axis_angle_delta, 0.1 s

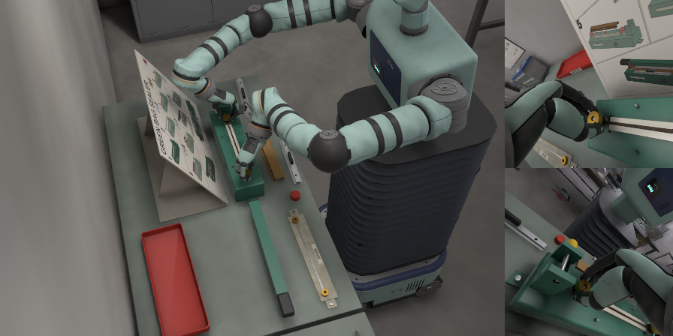R 519 -149 89, 0 0 -100, -97 26 0, 15, tips 13 25 104, 18 53 105, 4 52 105. L 520 76 89, 0 0 -100, -71 -70 0, 14, tips 12 -25 105, 19 -52 106, 4 -51 105. Base. Camera 743 1011 1245, -16 -62 -76, -96 28 -3

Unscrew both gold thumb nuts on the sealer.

right position: -0.1 0.0 0.0; rotation: -0.77 -0.27 -0.58 0.1; gripper: 0.0; thumb: 0.0 0.7 -0.2; index: 0.0 -0.5 -0.1; middle: 0.0 -0.2 -0.1
left position: 0.0 0.0 0.0; rotation: 0.63 -0.55 0.54 0.1; gripper: 0.1; thumb: 0.3 -1.0 -0.3; index: -0.1 0.8 -0.3; middle: -0.1 0.3 -0.1
base: 0.0 0.0 0.0
